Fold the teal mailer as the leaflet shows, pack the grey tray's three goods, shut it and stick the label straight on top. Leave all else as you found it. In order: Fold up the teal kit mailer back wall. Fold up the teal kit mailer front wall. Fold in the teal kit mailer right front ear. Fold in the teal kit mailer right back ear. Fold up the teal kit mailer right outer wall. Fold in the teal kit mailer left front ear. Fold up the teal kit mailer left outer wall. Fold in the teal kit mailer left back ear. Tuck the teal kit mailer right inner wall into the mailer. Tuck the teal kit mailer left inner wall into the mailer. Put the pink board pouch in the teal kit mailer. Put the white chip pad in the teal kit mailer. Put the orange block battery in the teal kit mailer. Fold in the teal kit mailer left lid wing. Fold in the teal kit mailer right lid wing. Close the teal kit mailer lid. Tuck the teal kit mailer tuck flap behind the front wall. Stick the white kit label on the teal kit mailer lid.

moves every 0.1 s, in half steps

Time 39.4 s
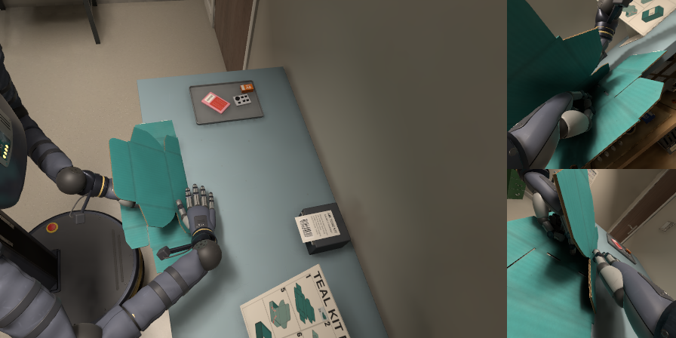C560 R490757346496597523484477596027t554606570i527643596m504653602r483645598l461621588e444704259 L454759359540591502409540491000t532420592i529388620m506460564r490462559l478462555e353731412

R484520490494500499500t506497503l500499500 Li498516505
Rt507496504 Lt501505505
Rt510493505 Lt501506506
Rt511492506l499504495 L495522503i498516505
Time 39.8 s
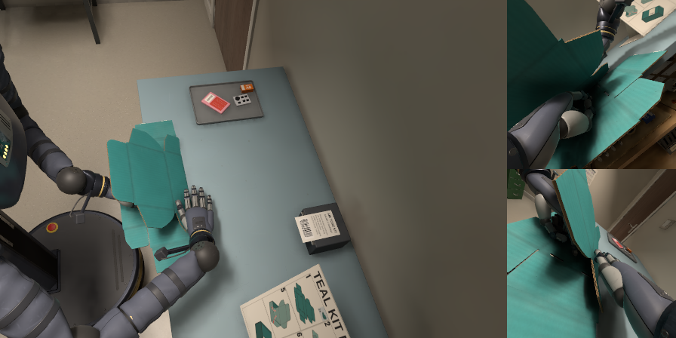C560 R489758346495597523485477596026t552607570i527643596m504653602r483645598l461618591e443704258 L454758359540591502409540491000t532420593i529389621m506460564r490462559l478462555e353731412

Lt501506506i498517505
R495516497t511492506 Lt501506506
Lt501507507
Rt511492506 Li498517504
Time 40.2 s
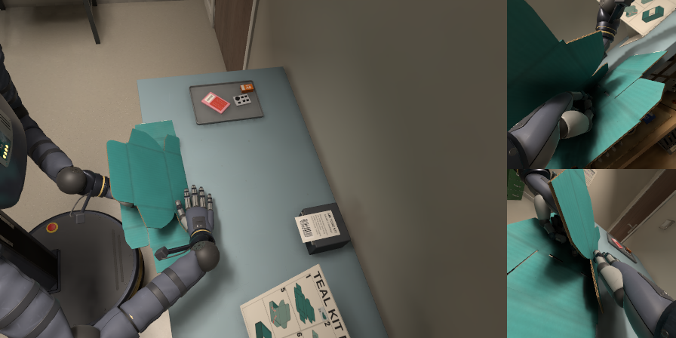C560 R489758346494597523485476596028t553606571i527643596m504653602r483645598l461621588e443704259 L454758359540591502409540491000t532421593i529389621m506460564r490462559l478462555e354731412

Rt513491507
Rt513490507 Lt501507507
Rt512491507 Lt501507507
Rt508493506
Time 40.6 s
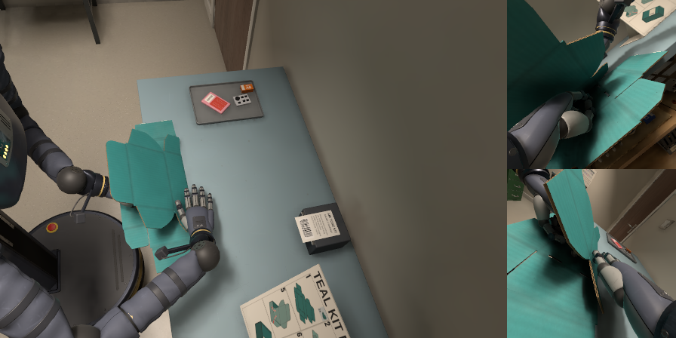C560 R489757346494597523485476596028t554605573i527643596m504653602r483645598l461621588e443704259 L454758359540591502409540491000t533421593i529390621m506460564r490462559l478462555e354731412

Rt508492507
Rt507493507 Lt501507507
hold
Lt501508508
Rt507493507
Rt508492507 Li497516505
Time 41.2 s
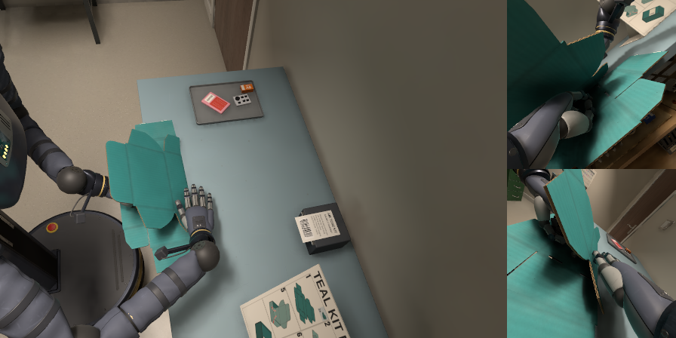C560 R489757346494597524485476596028t553605574i527643596m504653602r483645598l461621588e443704259 L454758359540592502409540491000t533421594i529390621m506460564r490462559l478462555e354731412

hold
Rt508491507
Rt508492507
Li497516504
Rt509492506
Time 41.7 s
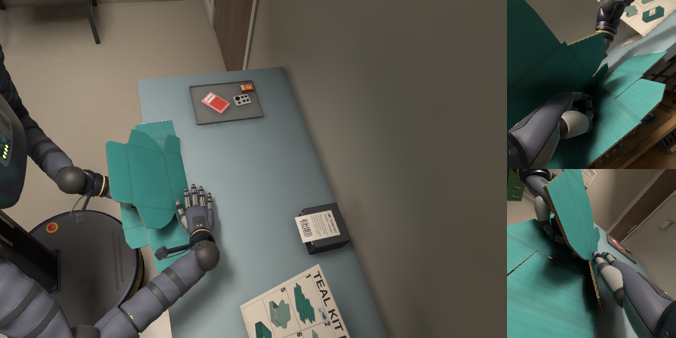C560 R489757346494597523485476596029t553604574i527643596m504653602r483645598l461621588e443704259 L454758359540591502409540491000t533422594i529391622m506460564r490462559l478462555e354731412

Rt507493506 Lt501508508
hold
R498520493t508493507
R503514497499496496500
R510510502503494497500t505494506
R514506503505492495500t501496505 L493524502503502511500
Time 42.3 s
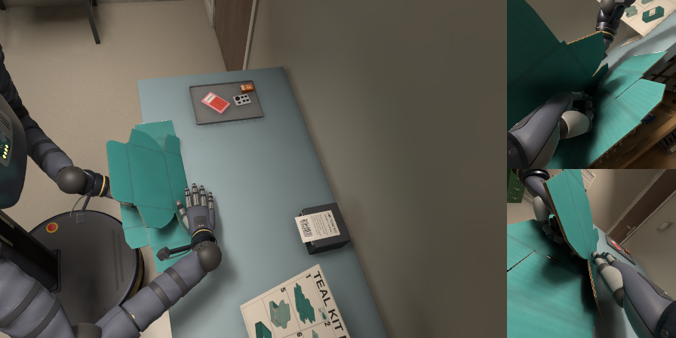C560 R490757347493596526484473595030t554603577i527643596m504653602r483645598l461621588e444705260 L454758359540591502409540491000t533422595i529391622m506460564r490462559l478462555e354731412

R519502507509492496500 L493522504504504516500t502508507
R527498515516490500500t503496504 L494516509504510524500i498515504
R538498522522488504500t501498502l500499500 L495512513502514532500
R543502527523488506500t501500500 L497510514502516533500t500505504i498516504
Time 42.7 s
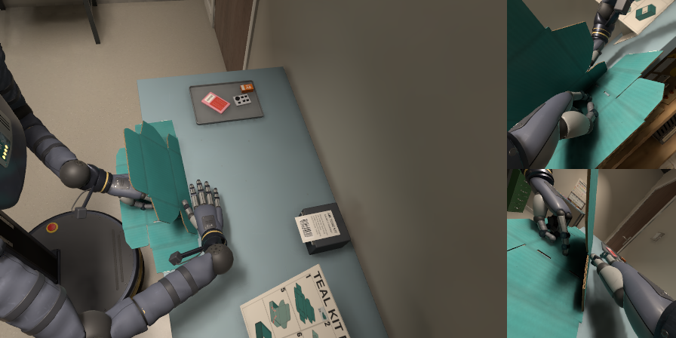C560 R496756350490592537477462590034t554600581i527643596m504653602r483645598l461621588e447707268 L454757360531595500405531497000t534427600i528389621m506460564r490462559l478462555e357731414

R544506528523490506500 L497508514504516534500t499504502
R544512523517494504500t500502498l499504495 L499508512504516534500t499495495
R541516517512500503500t500503496 L498504510505514530500t499493494
R536520513508502502500t501503495 L496490507505508522500t499493494i498517504
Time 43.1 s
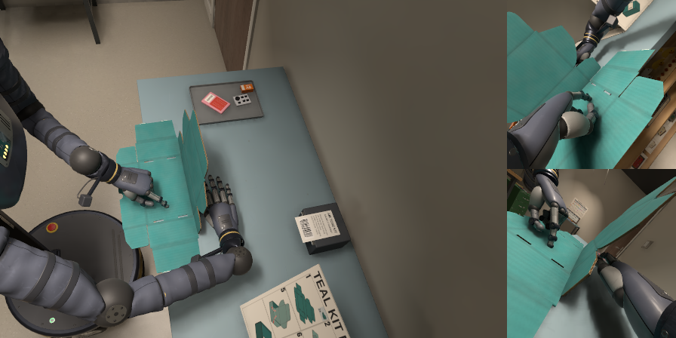C560 R504757356485586549475448582031t554602578i527643596m504653602r483645598l461620589e454706283 L454754361515599498401515507000t533426598i528389621m506460564r490462559l478462555e365731417

R533518500506504501500t502502496 L496476507505506514500e530500504
R526502461496510499500 L502474515506518508500i499514503
R520486421486516497500 L508480525510530502500i501500500
R519478400484520496500e477494397 L512488526511534499500i502489498
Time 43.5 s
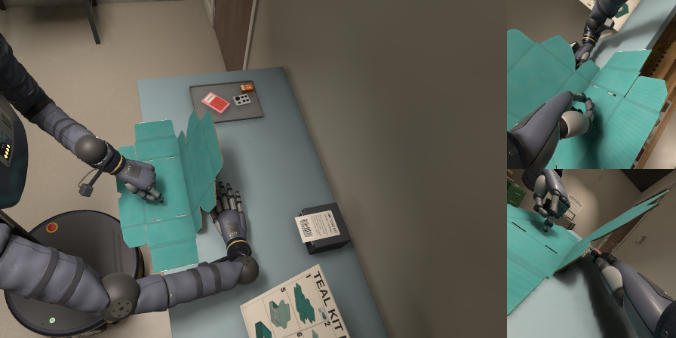C560 R511758348488587548481450585030t556604575i527643596m504653602r483645598l461620588e455704281 L454750365510599501403510520000t533422595i527406625m506460564r490462559l478462555e371731422

R520476398484520498500 L514494526511536499500i502486497
R517476401484520498500 L517496529509536498500i501490497
R512476406484520498500 L519498530509536496500i500495498
R491480405484522498500 L520498528509536496500
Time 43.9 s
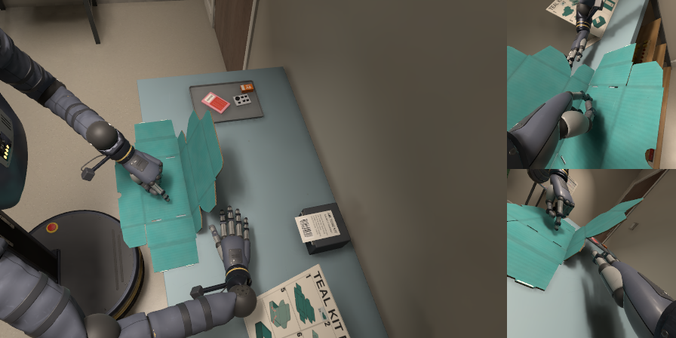C560 R515753326497592538494461592030t556604575i527643596m504653602r483645598l461620588e449701261 L458748371513599506412509546000t533422595i529392621m506460564r490462559l478462555e377726435

R467482409486524498500 L519498523509536498500
R439486423489526501500e423468389 L519496523509536496500
R421488437491526502500 L519496523509536496500
R411492446491526502500 L521496522509534496500
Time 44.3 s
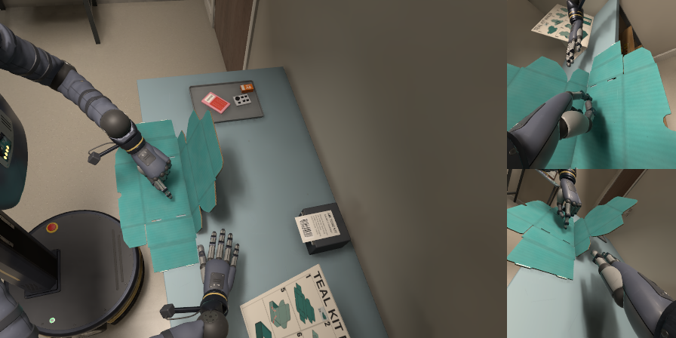C560 R503750309503595529512470595030t556604575i527643596m504653602r483645598l461620588e433694238 L463748376518598509428507569000t533422595i528391621m506460564r490462559l478462555e384720446

R416492458492522500500 L524496520509534498500
R448494476496512501500 L524498520509536498500
L524500519509536496500
L525508517509536496500
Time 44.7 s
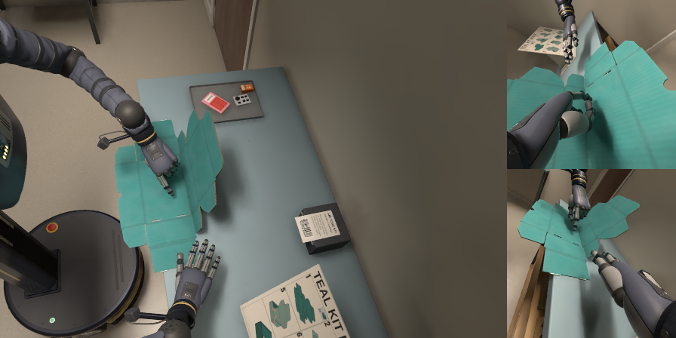C560 R492748302506597525522474594030t556604575i527643596m504653602r483645598l461620588e423685227 L468747380523597511449502586000t533422595i528391621m506460564r490462559l478462555e392713453

L523516514507534498500
L518530509503528497500
R498500500 L514534503501522496500
L506524501500514498500
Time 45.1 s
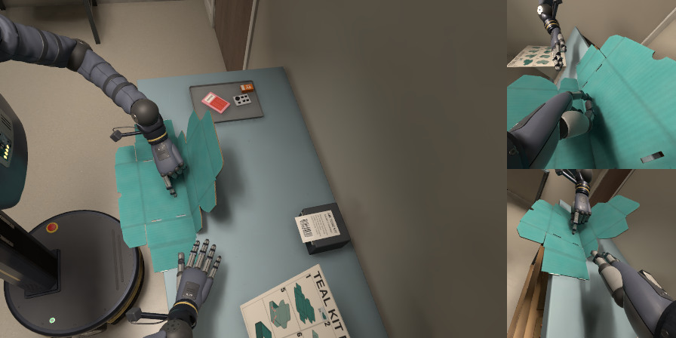C560 R492748303506597525522474594030t556604575i527643596m504653602r483645598l461620588e423685228 L472751382529595508469502595000t533422595i527389621m506460564r490462559l478462555e396709456

Li502502501
hold
hold
Li504503502
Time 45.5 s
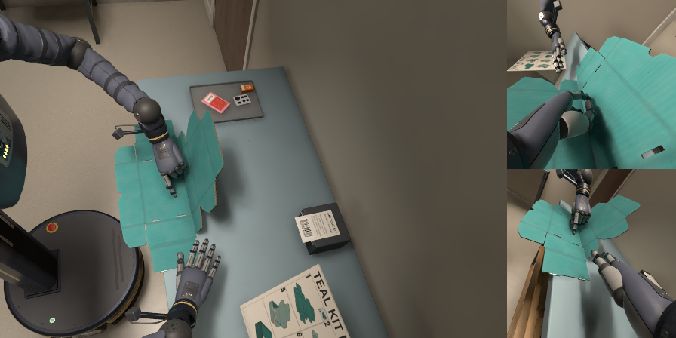C560 R492748303506597525522474594030t556604575i527643596m504653602r483645598l461620588e423685228 L473751382530595505472504596000t533422595i527389621m506460564r490462559l478462555e396708456

Li504503502
R504502499
Li504503501
L498518500i505502500
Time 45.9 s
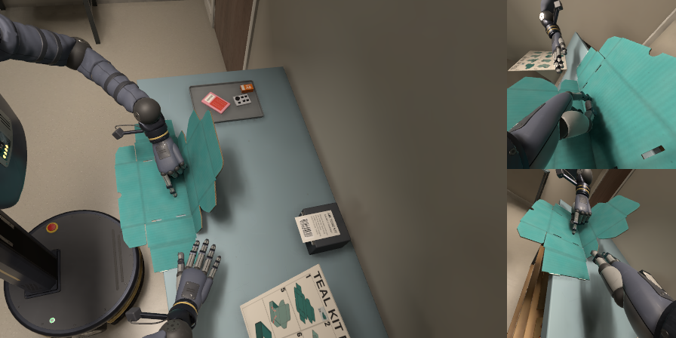C560 R492749303506597525522474594030t556604575i527643596m504653602r483645598l461620588e424685228 L473751382530595505471504596000t533422595i528389621m506460564r490462559l478462555e396708456

hold
Li505503501
hold
Rt501499501i500498503m500498503
Rt500495507i501493508m500472520r500488511l500499500 Li505504501
Rt496488513i502481517m500416518r503444523l503475515
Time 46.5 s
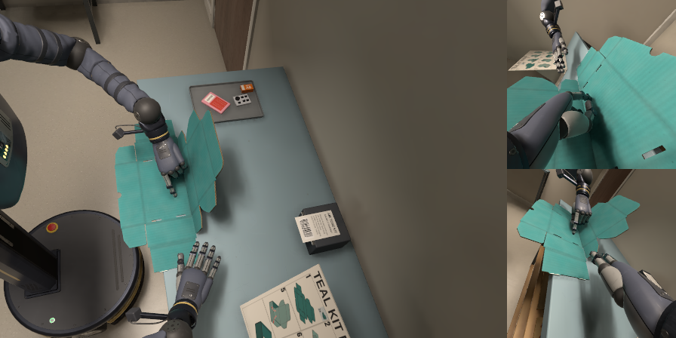C560 R492749303506597525522474594021t556601579i527638602m504634617r483636606l461618591e424685228 L473751382530595505471504596000t533422595i528389621m506460564r490462559l478462555e396708456

Rt487482516i502477518m501394476r506403498l512433508
Rt479482513i501476515m501425444r507413453l516421473 Li504504501
Rt483487506m501473447r507454442l512448452
Rt490493503i500492504r502491463l506486461 Li504505502
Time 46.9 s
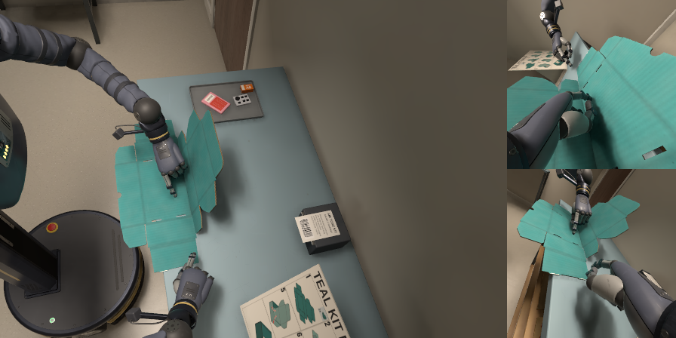C560 R492749303506597525522474594000t536582594i529613620m505540572r491537572l476536572e424685228 L473751382530595505471504596000t533422595i529389621m506460564r490462559l478462555e396708456

Rt497497500m500500492r499500487l503500486
Rt500497501r500501495l501501495
Rt500498500l501501497e495508503
Rr500500499e485528511
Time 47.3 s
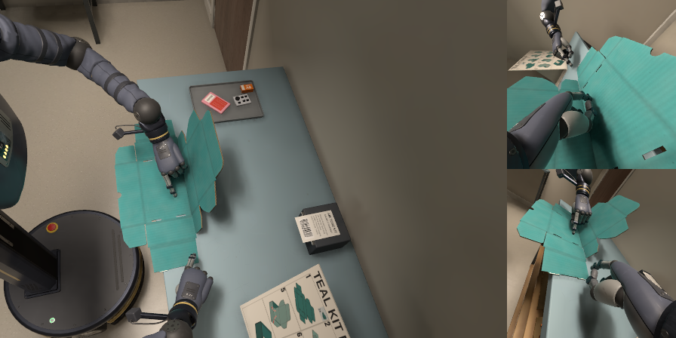C560 R492748303506597525522474594000t533578595i529610621m505540564r490538559l478537555e423686228 L473751382530595505471504596000t533422595i529390621m506460564r490462559l478462555e396708456

Re477544517
Re476550521
Re477554527
Re475556533 Li505505501
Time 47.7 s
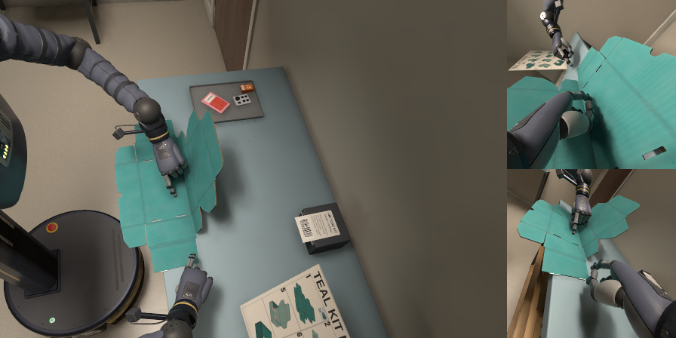C560 R492748303506596526522474594000t533578595i529610621m505540564r490538559l478538555e418696232 L473751382530595505471505596000t533422595i529390621m506460564r490462559l478462555e396708456

Re478556538
Re478558544
Re481556549
Re488540538 Li504506502
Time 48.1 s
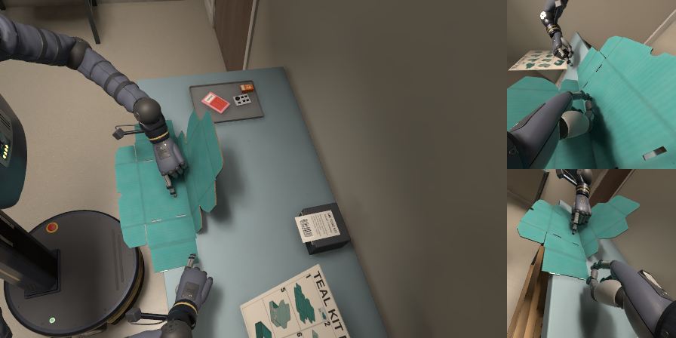C560 R492749303506596526522474594000t533578595i529610621m505540564r490538559l478538555e413709242 L473751382530595505471504596000t533422595i529390621m506460564r490462559l478462555e396708456

hold
hold
hold
hold
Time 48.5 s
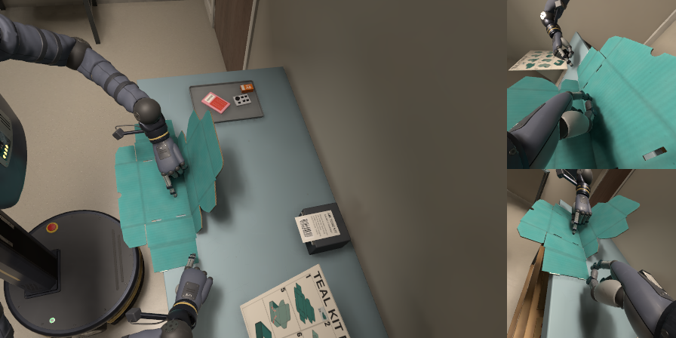C560 R492749303506597525522474594000t533578595i529610621m505540564r490538559l478538555e413711244 L473751382530595505471505596000t533422595i529390621m506460564r490462559l478462555e396708456

R460502510501504496500
R416504522501506494500
R394506527502506492500
R397504525502508492500e389500497
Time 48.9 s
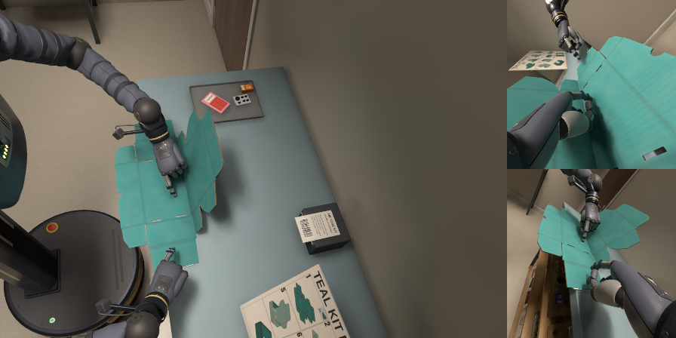C560 R475749307512596526525472593000t533578595i529610621m505540564r490538559l478538555e398711241 L473751382530595505471505596000t533422595i529390621m506460564r490462559l478462555e396708456

R400506526504508493500
R402506527504506493500
R400506528502506492500 Li504506502
R400506528501508494500
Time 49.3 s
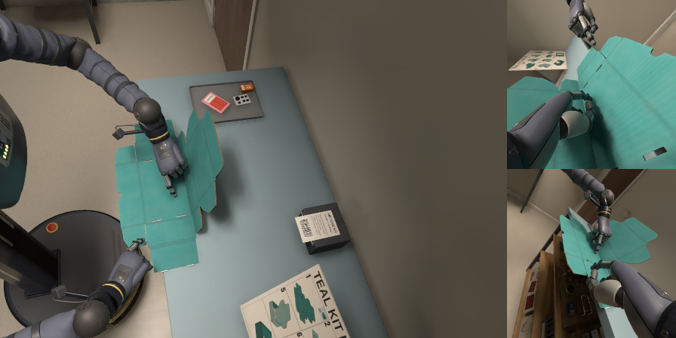C560 R453750313519594527528469591000t533578595i529610621m505540564r490538559l478538555e373708243 L473751382530595505471505596000t533422595i529390621m506460564r490462559l478462555e396708456

R400508528503508495500
R405512532502508492500e387464539
R421528542500512492500e400476559
R445542552498516491500e419492576
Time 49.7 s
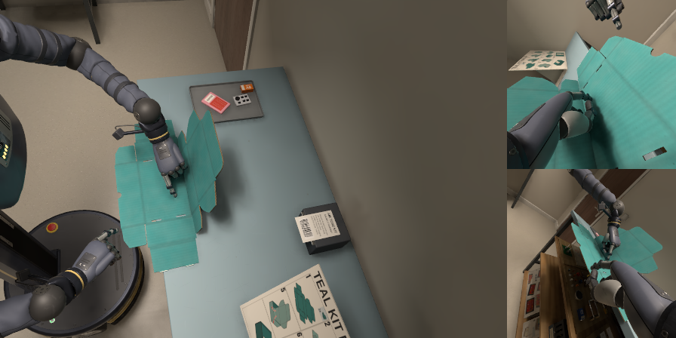C560 R434754321527593526534466588000t533578595i529610621m505540564r490538559l478538555e349702251 L473751382530595505471504596000t533422595i529390621m506460564r490462559l478462555e396708456

R468550560498516491500e441508584
R486546563498514493500e467518572
R509528560499508498500e503532546
R527506554e527538525
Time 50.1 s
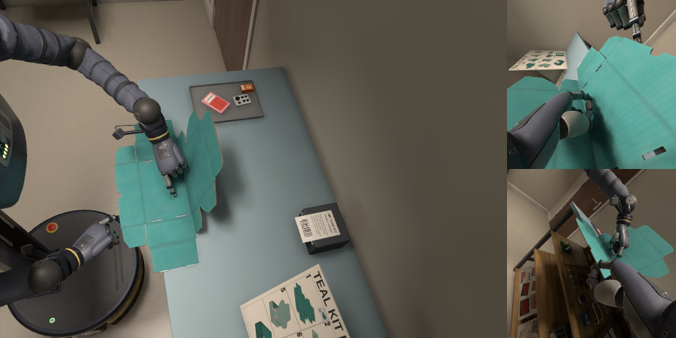C560 R433762334533592522540466585000t533578595i529610621m505540564r490538559l478538555e342705266 L473751382530595505471505596000t533422595i529390621m506460564r490462559l478462555e396708456

R523484533500500500500e524524504 Li504507502
R512466509e511504488
R510456502e504500493
R514456503i497505498e505502495
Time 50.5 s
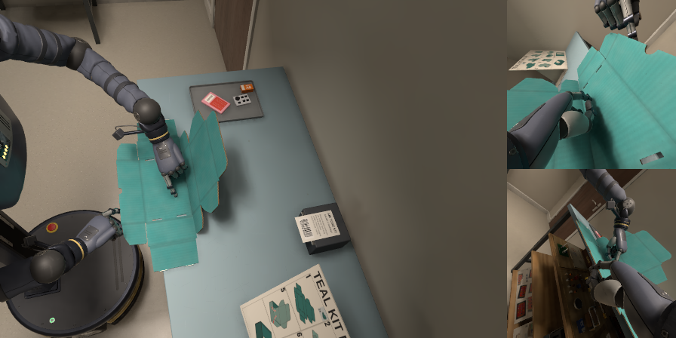C560 R435755337533592521539466586000t533578595i530605623m505540564r490538559l478538555e345708266 L473751382530595505471505595000t533422595i528390621m506460564r490462559l478462555e396708456

R521456505e516510494
R530456505e520518501 Li506507502
R537464507504500499500i496508497 Li506507502
R543470509507498498500i497509497
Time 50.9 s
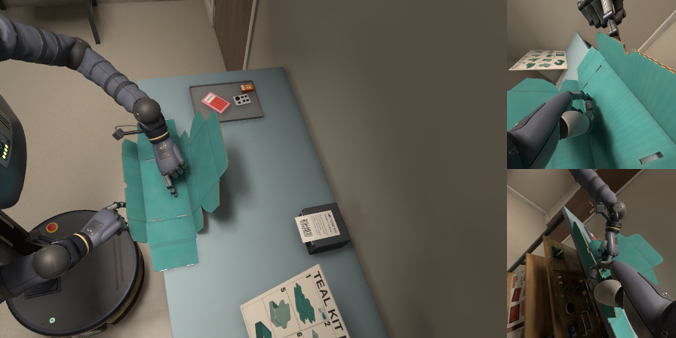C560 R441747338534591523538465586000t533578595i528606622m505540564r490538559l478538555e349711265 L473751382530595505470505595000t533422595i528390621m506460564r490462559l478462555e396708456

R549480510511494497500i497509497
R553490511516490496500i498508497 Li506507502
R555498510516490496500i498508496
R557504510514492495500e568520478
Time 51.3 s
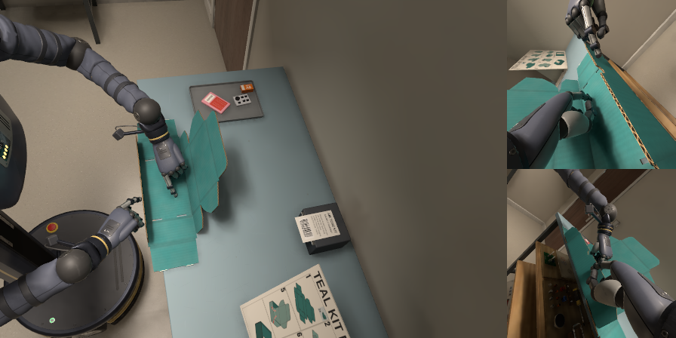C560 R451746341534588534530456585000t533578595i528610621m505540564r490538559l478538555e363716259 L473751382530595505470504595000t533422595i528390621m506460564r490462559l478462555e396708456

R553510511509496496500i498507497e555520493
R545514509e542520507
R539518508502500500500i498505498e532518512
R535522507i499503499
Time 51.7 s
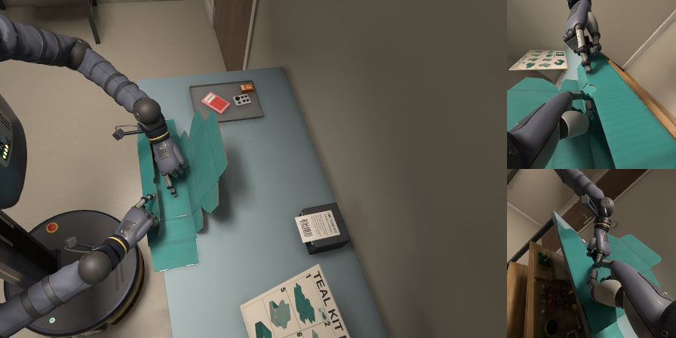C560 R460749344535586537528453584000t533578595i529617618m505540564r490538559l478538555e373720259 L473751382530595505470504595000t533422595i528390621m506460564r490462559l478462555e396708456

R532530504 Li506507502
R526532503i499500500
R518526503
Ri496494503 Li507507502
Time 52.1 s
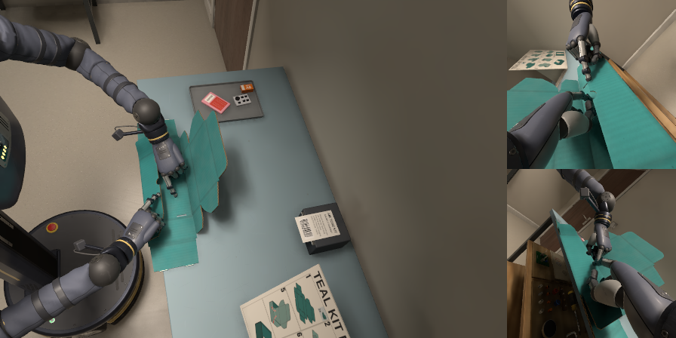C560 R463752344536585539527450583000t533578595i531621616m505540564r490538558l478538555e378721259 L473751382530595505470504595000t533422595i528391621m506460564r490462559l478462555e396708456

Ri496493504
Ri495491505
Ri495490505
Ri495489506
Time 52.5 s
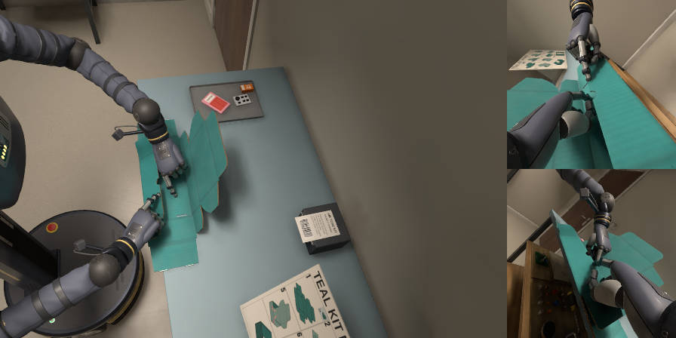C560 R463752345536584540526450582000t533578595i531620616m505540564r490538558l478538554e378721259 L473751382530595505470504595000t533422595i528390621m506460564r490462559l478462555e396708456

Ri494488506
Ri494487506
Ri494485506
Ri494484506 Li507507502
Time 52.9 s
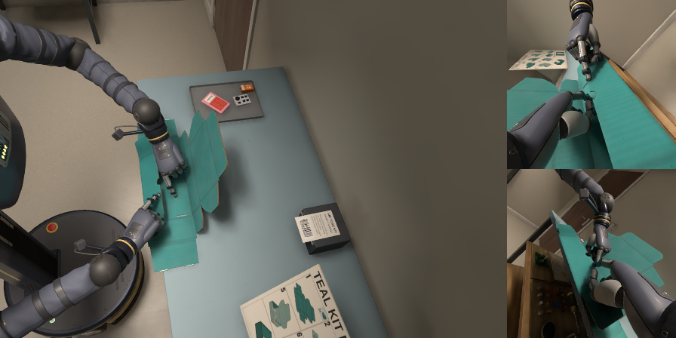C560 R463752345536584541526449582000t533578595i531618617m505540564r490538558l478538555e378721259 L473751382530595505470504595000t533422595i528390621m506460564r490462559l478462555e396708456

Ri494483507
Ri494482507
Ri494481507
hold
Ri493480507
Ri493478507
